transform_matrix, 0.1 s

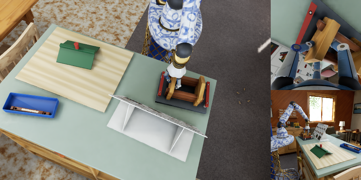R 485 -8 95, 0 3 -100, 18 98 3, 33, tips 0 -12 148, 23 20 148, -23 20 147. Base. Camera 1100 -248 1022, -51 4 -86, -4 100 7
matrix: -0.984 0.178 0.005 0.485 0.178 0.984 0.028 -0.008 0.000 0.028 -1.000 0.095; gripper: 0.033; thumb: 0.000 -0.012 0.148; index: 0.023 0.020 0.148; middle: -0.023 0.020 0.147
base: 0.000 0.000 0.000

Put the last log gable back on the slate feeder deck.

matrix: -0.984 0.177 0.006 0.486 0.177 0.984 0.027 -0.005 -0.002 0.028 -1.000 0.095; gripper: 0.035; thumb: 0.000 -0.014 0.148; index: 0.025 0.019 0.148; middle: -0.025 0.019 0.147
